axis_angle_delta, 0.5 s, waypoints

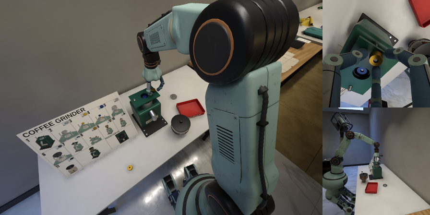R 492 49 994, 0 -1 -100, -95 -31 0, 35, tips 0 -25 147, 22 13 147, -22 13 147. Base. Head -22 53. Camera 44 182 1453, 55 -22 -80, -37 -93 0

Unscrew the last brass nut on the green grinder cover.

position: 0.1 0.1 -0.1; rotation: -0.01 -0.01 1.00 1.6; gripper: 1.9; thumb: 0.0 0.5 0.0; index: -0.7 -0.4 0.0; middle: 0.8 -0.4 0.0
base: 0.0 0.0 0.0
